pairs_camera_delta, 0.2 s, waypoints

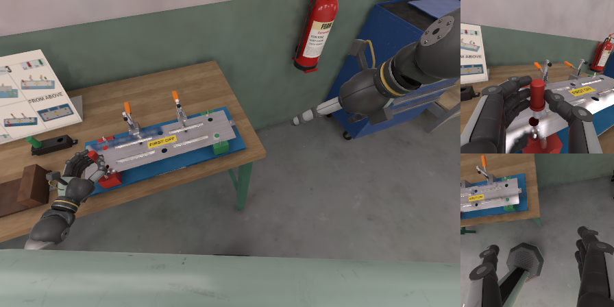R 218 -88 461, -22 18 96, 94 -21 26, 126, tips 0 -75 145, 23 74 147, 0 74 147, -23 74 147. L -448 18 663, 8 -79 60, 100 6 -5, 17, tips 0 18 144, 23 -18 146, 0 -17 146, -23 -19 146. Base. Camera 704, 0 -54 -84

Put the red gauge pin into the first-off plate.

R: position x=+0 y=+0 z=+0 rotation rx=+0.1 ry=+0.0 rz=+0.0 | L: position x=-1 y=+1 z=+2 rotation rx=+0.4 ry=-0.9 rz=+0.6 grip=-15 thumb thumb_x=+0 thumb_y=-25 thumb_z=-12 index index_x=+0 index_y=+16 index_z=-7 middle middle_x=+0 middle_y=+17 middle_z=-6 ring ring_x=+0 ring_y=+17 ring_z=-7 | base forward=+0 left=+0 turn_left=+0.0
